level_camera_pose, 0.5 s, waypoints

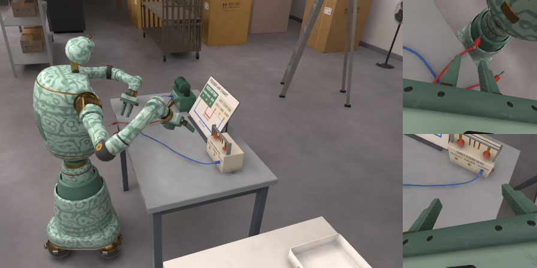R -49 778 1319, 53 73 43, 80 -25 -55, 110. L -423 973 1787, -28 83 -49, -91 -6 41, 32. Base. Camera 1072, 3 52 85, 100 -5 0
R488694580553573543580475445110 L394743697472583451409494541032 B500500500

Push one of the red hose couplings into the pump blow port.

L385752690461586466434500575032
